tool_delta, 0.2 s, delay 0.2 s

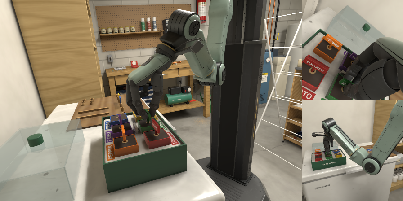R -26 178 454, -2 100 0, -97 -2 -24, 3, tips 19 45 149, 31 66 150, 9 68 150, -14 49 74. Base. Camera 297, -2 30 95, 100 8 0

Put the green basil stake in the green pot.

R500500500500500500502t500499500i500501500m500501500r500500501 B500500500
